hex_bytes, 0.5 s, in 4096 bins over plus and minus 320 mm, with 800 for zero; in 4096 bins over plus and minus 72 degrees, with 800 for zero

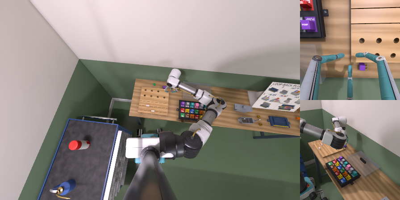R 202 1036 503, 3 100 1, -80 2 61, 44, tips 0 -28 199, 25 14 200, -24 14 199. Base. Camera 1111, 0 93 36, 100 1 0

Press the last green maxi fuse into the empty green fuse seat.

896B0B81C829773DC0BF6800800800800800800800800800800800800
